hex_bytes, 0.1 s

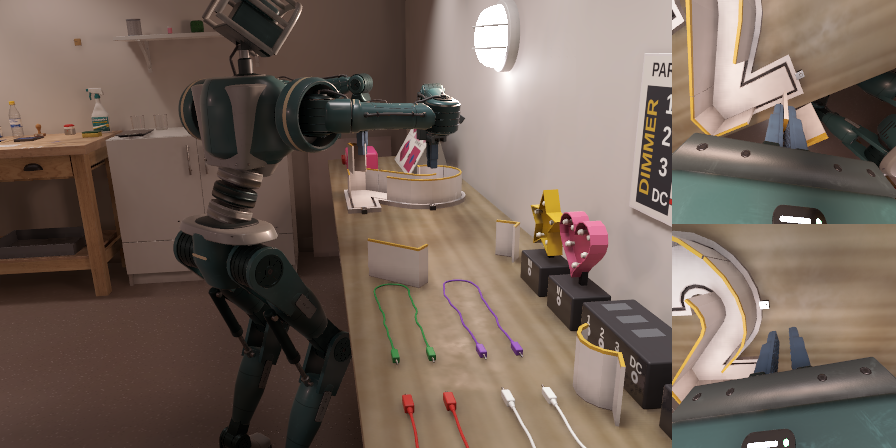R 279 335 1728, 0 100 1, 21 1 -98, 16. L 71 299 1812, -1 100 -1, -58 -1 -81, 5. Base. Camera 494, -1 28 96, 100 5 0

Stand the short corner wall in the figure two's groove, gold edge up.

7E59118017F57FA663DB38176B681480480386BF01800800800
